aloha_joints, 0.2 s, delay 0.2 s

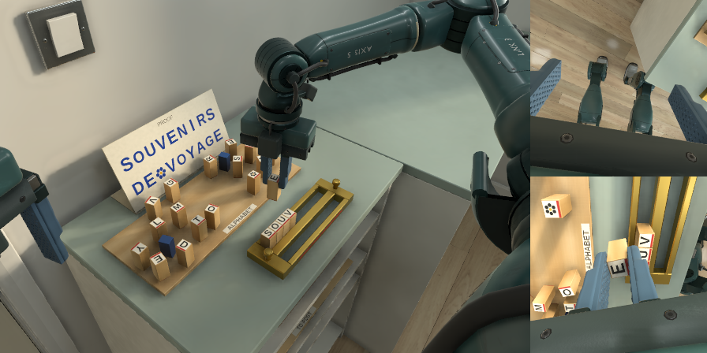R joints 115 69 -119 116 -84 82 -46, 395 -319 109, 0 0 -100, -100 -1 0, 19. L joints 118 25 -97 85 115 -97 60, 471 94 284, 0 0 -100, 0 -100 0, 110. Torso joints 357. Base. Camera 226 162 558, 27 -70 -66, -92 -39 3
[2.056, 0.435, -1.690, 1.479, 2.001, -1.700, 1.046, 1.00, 2.014, 1.204, -2.072, 2.022, -1.464, 1.432, -0.809, 0.17, 0.357, 0.000, 0.000, 0.000]

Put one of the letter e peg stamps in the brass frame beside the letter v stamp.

[2.056, 0.435, -1.690, 1.479, 2.001, -1.700, 1.046, 1.00, 2.021, 1.350, -2.084, 2.153, -1.520, 1.465, -0.539, 0.14, 0.357, 0.000, 0.000, 0.000]
